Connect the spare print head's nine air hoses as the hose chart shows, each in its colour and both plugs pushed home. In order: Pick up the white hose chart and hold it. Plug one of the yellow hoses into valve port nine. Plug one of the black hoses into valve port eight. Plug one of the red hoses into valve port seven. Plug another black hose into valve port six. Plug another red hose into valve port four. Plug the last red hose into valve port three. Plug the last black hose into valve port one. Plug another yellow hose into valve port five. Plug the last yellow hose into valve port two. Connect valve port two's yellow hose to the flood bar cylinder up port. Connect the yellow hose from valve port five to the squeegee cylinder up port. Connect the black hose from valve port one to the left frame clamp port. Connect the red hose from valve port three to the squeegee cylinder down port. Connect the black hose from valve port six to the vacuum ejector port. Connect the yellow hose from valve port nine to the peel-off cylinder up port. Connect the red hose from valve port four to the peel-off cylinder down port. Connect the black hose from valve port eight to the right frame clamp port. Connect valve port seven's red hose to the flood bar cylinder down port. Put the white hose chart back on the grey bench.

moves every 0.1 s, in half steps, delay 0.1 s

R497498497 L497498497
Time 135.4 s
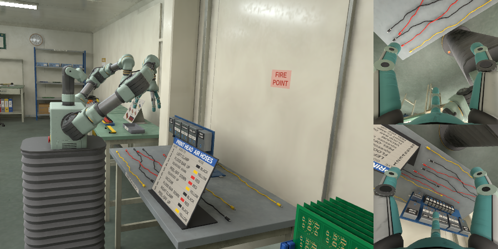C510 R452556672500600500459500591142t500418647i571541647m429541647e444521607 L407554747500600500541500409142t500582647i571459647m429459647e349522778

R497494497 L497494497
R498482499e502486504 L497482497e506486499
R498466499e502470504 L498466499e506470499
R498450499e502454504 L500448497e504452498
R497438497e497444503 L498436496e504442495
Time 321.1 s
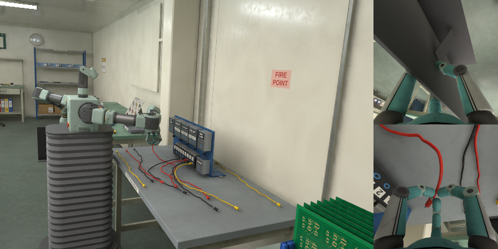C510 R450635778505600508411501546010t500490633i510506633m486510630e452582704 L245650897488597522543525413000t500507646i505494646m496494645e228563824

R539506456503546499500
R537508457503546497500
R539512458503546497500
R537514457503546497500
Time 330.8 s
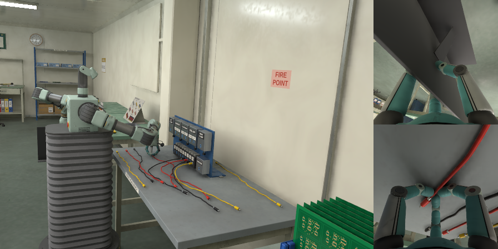C510 R443663799494599511412500453008t500486632i511506631m491505633e443610723 L245650897488597523543525413000t500507646i505494646m496494645e228563824

Rt500509496i493496495m511493492
Rt500509495i491495494m512493491
hold
R498504495
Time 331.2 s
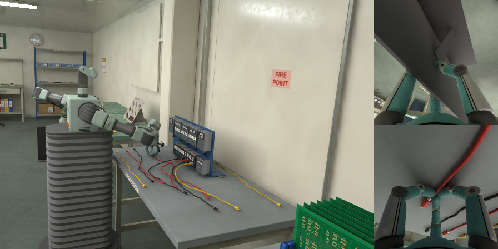C510 R443663800494599511412500453006t500488631i511507630m493505632e443610723 L245650897488597522543525413000t500507646i505494646m496494645e228563824

R498498495
R498488495
R498478495e503494499
R500468496t500506496i493496496m509494493
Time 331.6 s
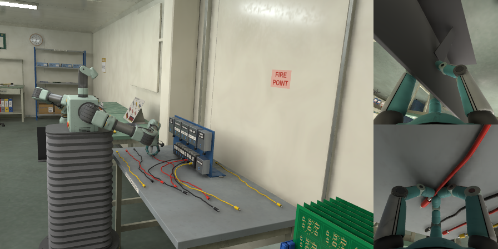C510 R443663799494599511412500453005t500489632i511507630m493505632e443610723 L245650897488597522543525413000t500507646i505494646m496494645e228563824

R501458494t500504498i497497498m506495496
R502450490t500503499i498498499m504496497
R504442486
R506442483t500504498i497498498m505496496
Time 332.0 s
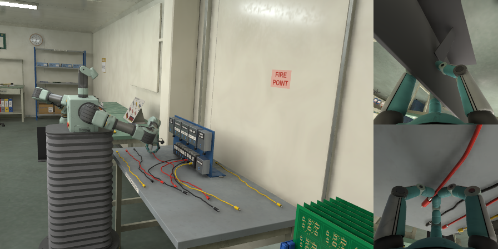C510 R443657799494599511412500453006t500488632i511507631m494505633e445606722 L245650897488597522543525413000t500507646i505494646m496494645e228563824

R506456487
hold
R500490496
hold
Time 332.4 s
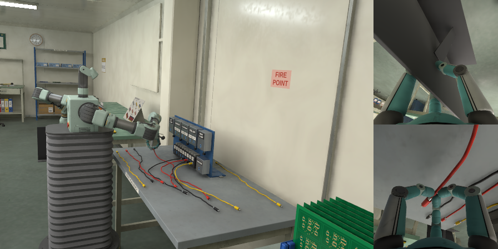C510 R444649797494599511412500453006t500488633i511507631m494505633e447601721 L245650897488597522543525413000t500507646i505494646m496494645e228563824

hold
hold
R496498494500510500500
R495496491500520500500
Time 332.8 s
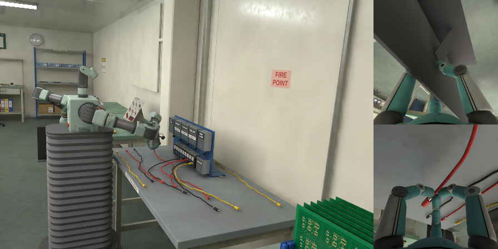C510 R444649797494599511412500453006t500488633i511507631m494505633e447601721 L245650897488597522543525413000t500507646i505494646m496494645e228563824

R491494485503530499500
R490494482503538499500
R489494482502542501500
R489494482500546500500
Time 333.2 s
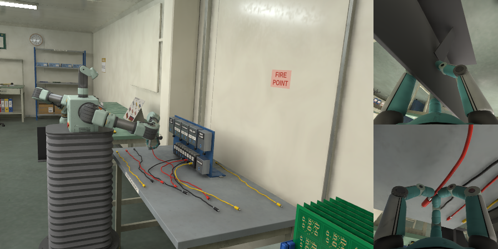C510 R443649795496599512405500470006t500488633i511507631m494505633e448600718 L245650897488597522543525413000t500507646i505494646m496494645e228563824

R488494483502546501500
R486494483502546501500
R486494483502546501500
R487492481500546500500e503490493
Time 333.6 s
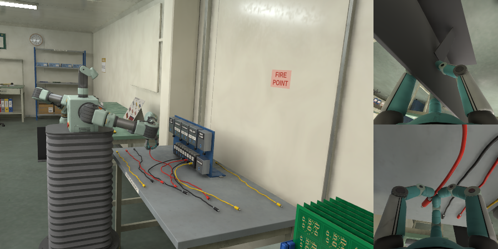C510 R441648793500599514400500500006t500488633i511507631m494505633e449596715 L245650897488597522543525413000t500507646i505494646m496494645e228563824

R487494481500546500500e503490493
R487494481500544500500
R489494482502546501500
R489494482502546501500
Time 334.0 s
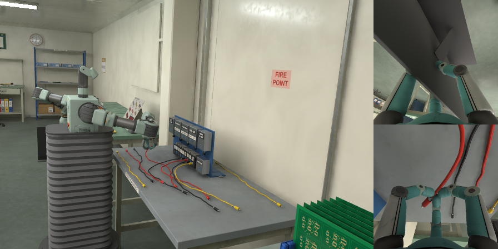C510 R439647790504599513403500524006t500488633i511507631m494505633e449595713 L245650897488597522543525413000t500507646i505494646m496494645e228563824

R489492482502546501500
R489492482500546500500
R489492482500546500500
R489492482501546498500i497497498m505495496
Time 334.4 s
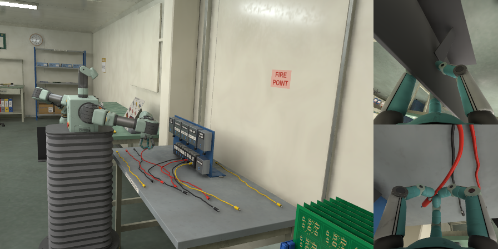C510 R437647788507599512413500550006t500488633i511507631m494505633e450592712 L245650897488597522543525413000t500507646i505494646m496494645e228563824

R489490480501546498500
R492488479500546500500
R495486478500546500500
R497484477500546500500e503474497
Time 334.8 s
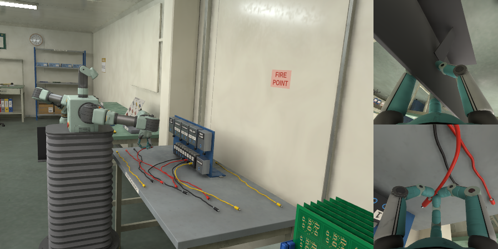C510 R436645785511599510430500572006t500488633i511507631m494505633e451587712 L245650897488597522543525413000t500507646i505494646m496494645e228563824

R506476472501544498500
R518468464501542498500
R546456451500530500500
R575450440
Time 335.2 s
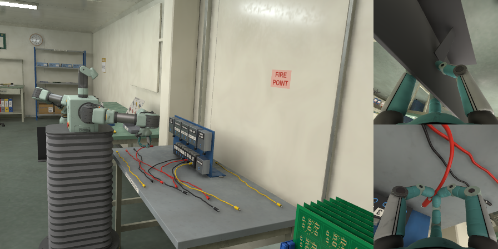C510 R437641780514599507451501587006t500488633i511507631m494505633e452581710 L245650897488597522543525413000t500507646i505494646m496494645e228563824

R599462431
R608484426
R609514428
R604536435
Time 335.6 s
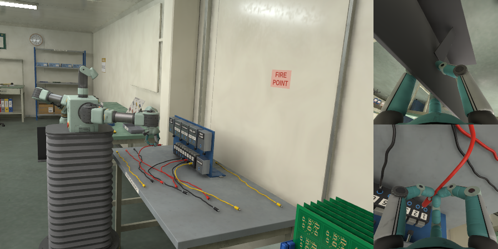C510 R456637767514599506455500589006t500488633i511507631m494505633e451579693 L245650897488597523543525413000t500507646i505494646m496494645e228563824

R592548456
R579550476
R569548498t500505497i496497498e496548509
R560546512i497497498
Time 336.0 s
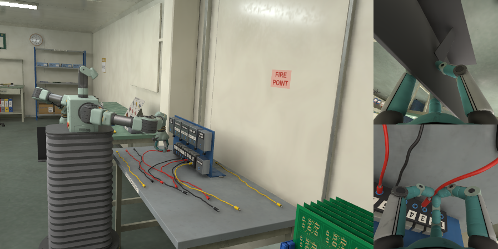C510 R470644762513599506455501589006t500488633i511507631m494505633e450584689 L245650897488597522543525413000t500507646i505494646m496494645e228563824

R554540518i496497497m506495495
R545534516t500506496i495496496m507494494
R528522510t500507496i494495496m508494493
R514510502t500506496i495496497m507495494
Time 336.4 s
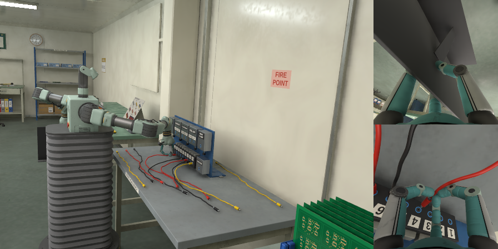C510 R479652766513599506455501589005t500488633i510507631m494505633e450592695 L245650897488597522543525413000t500507646i505494646m496494645e228563824

Rt500504497i497497498m505496496
hold
hold
R499498497
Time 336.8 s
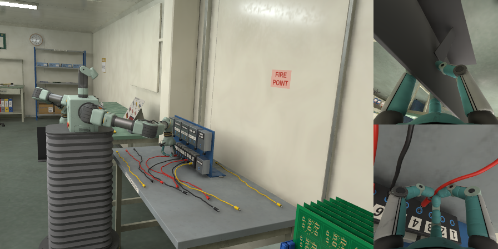C510 R480652766514599506455501589006t500488633i510507631m494505633e450592695 L245650897488597522543525413000t500507646i505494646m496494645e228563824

hold
hold
hold
hold
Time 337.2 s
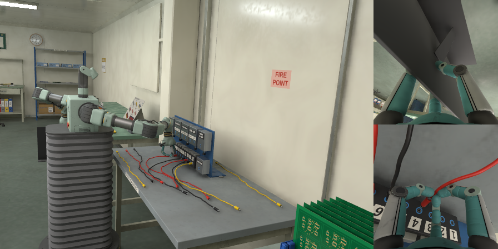C510 R480652766514599506455501589006t500488633i510507631m494505633e450592695 L245650897488597522543525413000t500507646i505494646m496494645e228563824

hold
hold
hold
hold
R504496500502498501500
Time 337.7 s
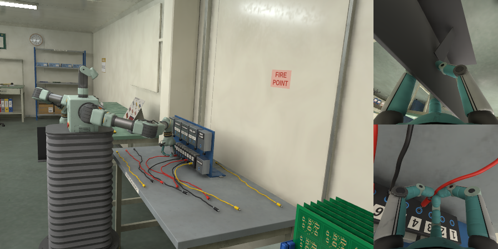C510 R480652766514599506455501589006t500488633i511507631m494505633e450592695 L245650897488597522543525413000t500507646i505494646m496494645e228563824

R511494500502494501500
R514494502502492501500
R516494503502492501500
R514496504
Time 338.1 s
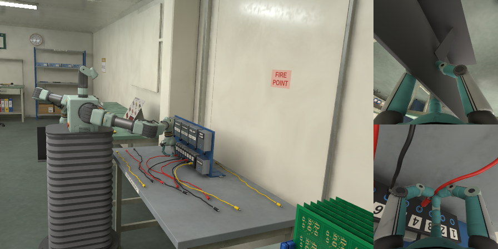C510 R481652767513599507452500588006t500488633i510507631m494505633e450592696 L245650897488597522543525413000t500507646i505494646m496494645e228563824

R512498503
R510500502
R508500501
R507502503
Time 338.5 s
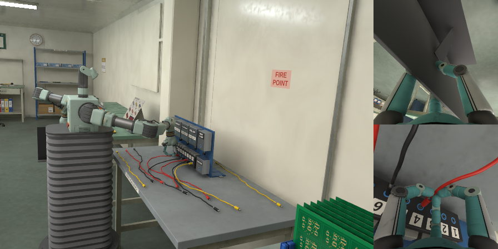C510 R484652768513599508450500587006t500488633i511507631m494505633e450593697 L245650897488597522543525413000t500507646i505494646m496494645e228563824

R507502503
R509500504
R511496500
R511494500
